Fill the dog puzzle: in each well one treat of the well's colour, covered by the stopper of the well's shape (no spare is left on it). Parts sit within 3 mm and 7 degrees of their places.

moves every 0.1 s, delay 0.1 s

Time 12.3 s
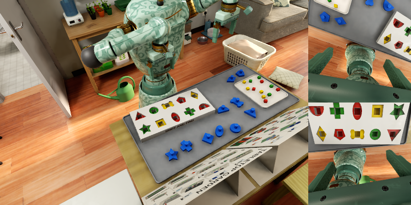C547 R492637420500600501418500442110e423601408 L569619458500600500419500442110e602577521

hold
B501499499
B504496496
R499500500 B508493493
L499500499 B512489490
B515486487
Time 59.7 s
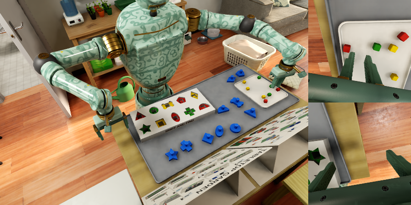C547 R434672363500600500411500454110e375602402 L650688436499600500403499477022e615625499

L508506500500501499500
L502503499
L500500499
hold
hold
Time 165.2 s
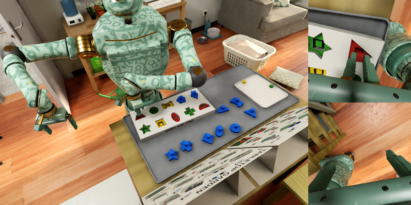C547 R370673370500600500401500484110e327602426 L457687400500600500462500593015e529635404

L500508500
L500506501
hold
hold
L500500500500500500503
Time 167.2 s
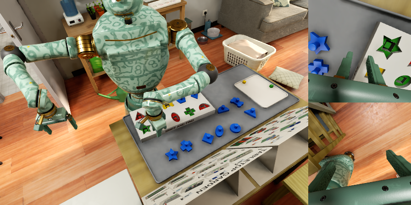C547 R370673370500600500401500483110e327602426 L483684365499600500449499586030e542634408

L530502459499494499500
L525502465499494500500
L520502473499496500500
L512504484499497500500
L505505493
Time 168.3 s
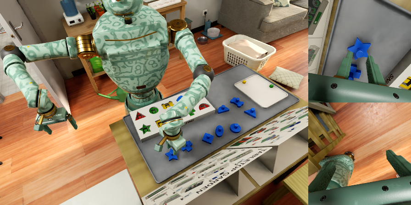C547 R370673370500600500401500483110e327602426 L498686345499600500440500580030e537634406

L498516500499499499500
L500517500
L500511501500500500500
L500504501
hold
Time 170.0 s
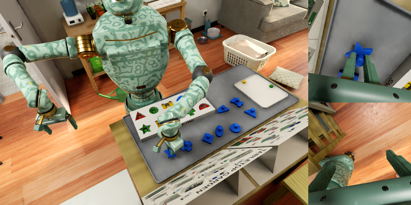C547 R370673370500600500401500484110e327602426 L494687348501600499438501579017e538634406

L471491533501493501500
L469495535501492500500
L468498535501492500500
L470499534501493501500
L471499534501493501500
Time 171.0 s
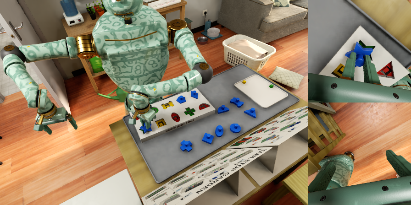C547 R370673370500600500401500483110e327602426 L467684378500600500422500563017e535630405

hold
hold
hold
L500501499500499500500
L500503498
L500505499
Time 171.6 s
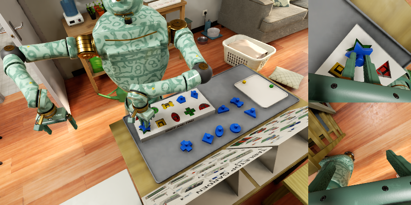C547 R370673370500600500401500483110e327602426 L466684378500600500421500561017e534630405

L500507500
L500506500
L500505500
L500504500
L500504501
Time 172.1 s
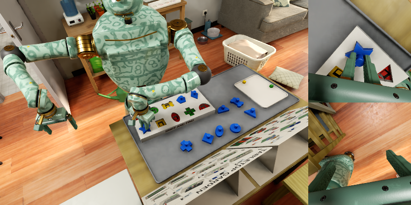C547 R370673370500600500401500484110e327602426 L466687378500600500421500561017e534632405

hold
hold
L500500500500500500513
hold
hold
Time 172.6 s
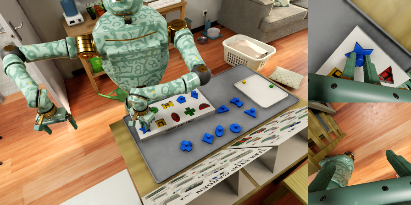C547 R370673370500600500401500484110e327602426 L466688378500600500421501561030e534633405

hold
L501498501
L501491501
L501482500e502491499
L505472498e504484498
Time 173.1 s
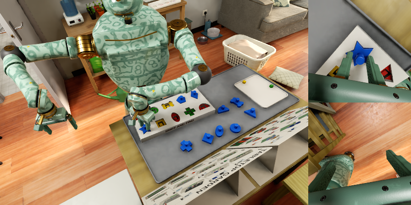C547 R370673370500600500401500483110e327602426 L467686378500600500421500561030e534632405

L511465495e509477499
L522468490
L532475485
L539486482
L542495481
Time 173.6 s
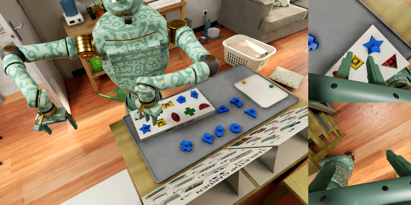C547 R370673370500600500401500483110e327602426 L480670371500600500421500562030e544621407

L543500481
L543503481
L543507481e517511510
L541511482e514514509
L537517484
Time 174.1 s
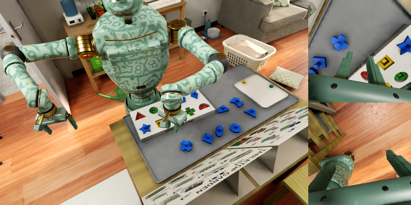C547 R370673370500600500401500484110e327602426 L504673360500600500421500562030e555626412

L532522486
L522525490
L512525495
L505519498
L502512500
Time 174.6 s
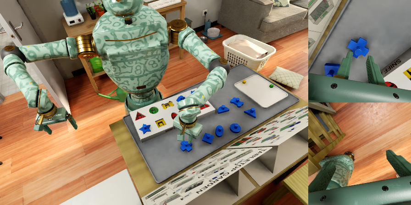C547 R370673370500600500401500483110e327602426 L515685355500600500421500562030e557633415

hold
hold
hold
L499505500
L499511499
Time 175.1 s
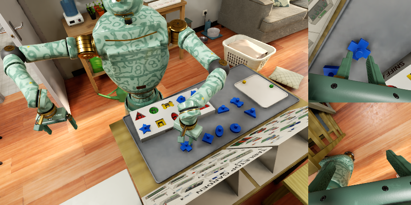C547 R370673370500600500401500483110e327602426 L515687355500600500421500561030e556635415

L500515499
L500516500
L500511501
hold
hold
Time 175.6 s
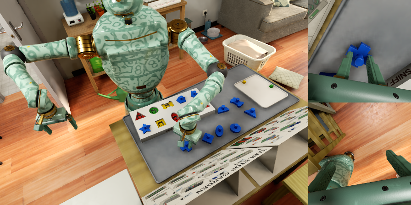C547 R370673370500600500401500483110e327602426 L515694355500600500421500561030e555639416

L500500500500499500470
L500500500
hold
hold
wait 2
L500491501
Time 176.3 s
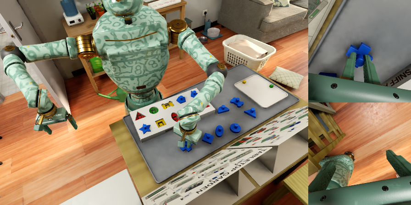C547 R370673370500600500401500483110e327602426 L515694355500600500421500561017e555639416

L500482504500501500500
L503479516500502500500
L507480529500502500500
L509485540501504500500
L510491546501506500500
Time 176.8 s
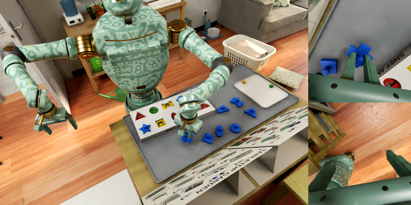C547 R370673370500600500401500483110e327602426 L517685366500600499423501564017e565634421

L510496548501506501500
L510498548502507501500
L510499547501507500500
L509499545501506500500
L508499539501506500500
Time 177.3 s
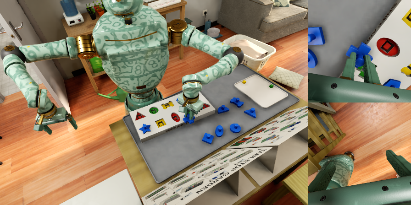C547 R370673370500600500401500483110e327602426 L522684389500600499431501572017e577632434

L506500531501505500500
L504500522501503500500
L503499513
L501499506501501500500
L500500502
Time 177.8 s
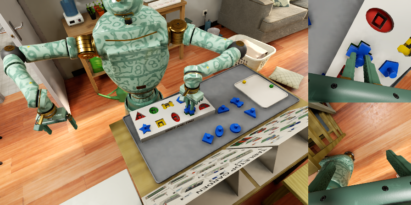C547 R370673370500600500401500484110e327602426 L525683402500600500436500577017e584631444

hold
hold
L500501500499499500500
L501503500
L501505500500499500500
L500507500
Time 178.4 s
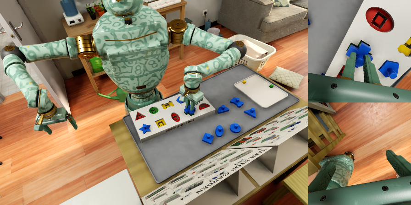C547 R370673370500600500401500483110e327602426 L525684402500600500436500576017e584631445

L499506500
L500505500
L500505500e499507502
L500504501
L500502501
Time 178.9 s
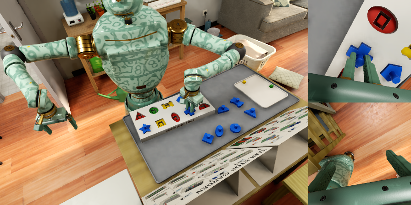C547 R370673370500600500401500483110e327602426 L525688402500600500435500576017e583634445

hold
hold
L500500500500500500513
hold
hold
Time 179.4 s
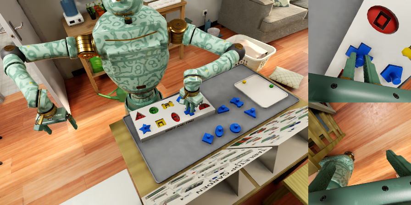C547 R370673370500600500401500483110e327602426 L525688402500600500435500576030e583634445

hold
L500495501
L500487501
L504477501
L510469501
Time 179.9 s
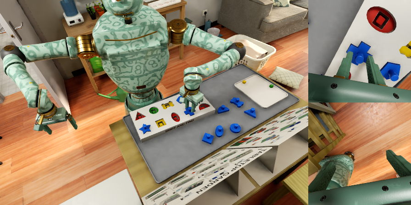C547 R370673370500600500401500484110e327602426 L525684402500600500435500576030e584633445

L520469503500501500500
L533477505
L543487506500501500500
L546495506500502500500
L547501506
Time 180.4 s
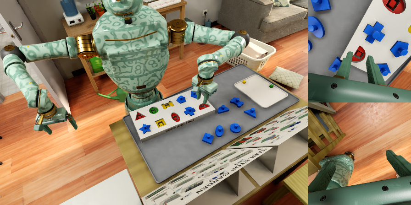C547 R370673370500600500401500483110e327602426 L542672404499600499436500577030e589624456

L546505506500501499500
L544511506500501499500
L541517505500502499500
L533521504
L521523503
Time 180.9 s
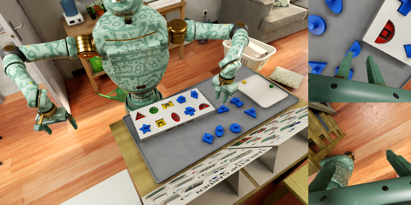C547 R370673370500600500401500484110e327602426 L566678406500600500439500579030e593622473

L510521502500501500500
L503514501
L501507500
L500503500
hold
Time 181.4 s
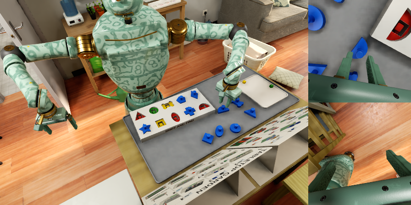C547 R370673370500600500401500483110e327602426 L570687407500600500440500580030e593623476

hold
hold
L500504500
L500510500500500499500
L500515500
L500517501
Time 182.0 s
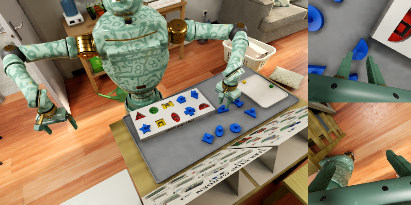C547 R370673370500600500401500483110e327602426 L570689407500600500440500580030e593624475

L500511501
L500504500
hold
hold
L500499501500500500470
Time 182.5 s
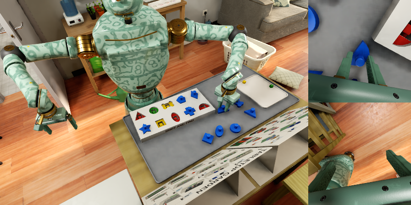C547 R370673370500600500401500483110e327602426 L570694407501600500440500580030e593625474

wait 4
L500500500
hold
hold
L500492500
L499482500
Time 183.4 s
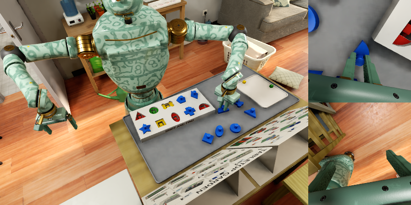C547 R370673370500600500401500483110e327602426 L570694407501600500440500580017e593625474

L495473501500499500500
L489468502500498500500
L477471503500497500500
L465480505500496501500
L460491505500495501500
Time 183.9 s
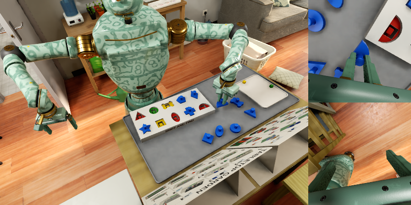C547 R370673370500600500401500484110e327602426 L563679408501600499437501577017e593623473

L459499504500495501500
L467506504500496501500
L476511503500497501500
L486511502
L495509501500499500500
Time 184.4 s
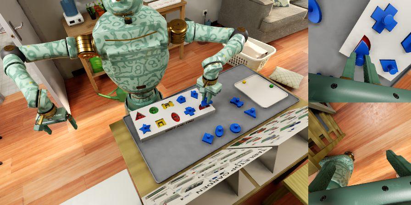C547 R370673370500600500401500483110e327602426 L546681410500600499431500573017e592626466

L500505501500499500500
hold
hold
hold
L500501499
L501503499500499500500
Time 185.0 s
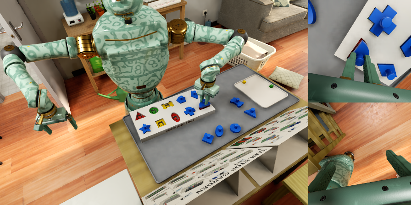C547 R370673370500600500401500484110e327602426 L545684410500600499430500572017e591627466

L501505500
L500506500
L499505500
L500505501
L500504501
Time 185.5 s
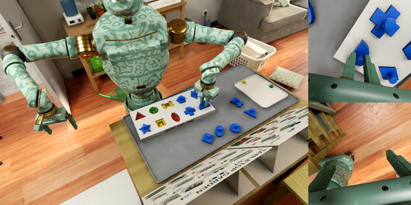C547 R370673370500600500401500484110e327602426 L545686409500600499430500571017e591628466

L500503500
L500502500
hold
hold
L500500501500500500513
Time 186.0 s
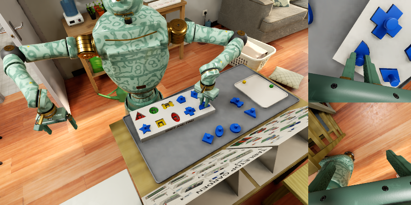C547 R370673370500600500401500484110e327602426 L545688409500600499430500571017e591629466

hold
hold
hold
L500494500
L500486500
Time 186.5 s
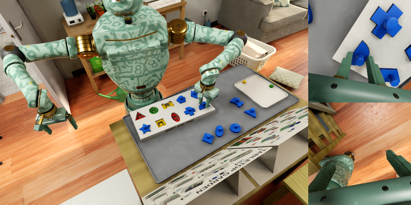C547 R370673370500600500401500483110e327602426 L545688410500600500430500571030e591629466

L504476501500501500500
L511466502501503500500
L522466505501505500500
L535476507500507500500
L545486509500509500500
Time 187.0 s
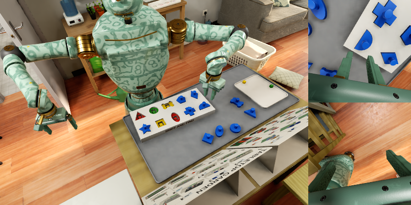C547 R370673370500600500401500483110e327602426 L552673411500600500434500575030e592623469

L549495510500510500500
L549502510500510499500
L551506510500510499500
L547511510500510499500
L544518510500510499500
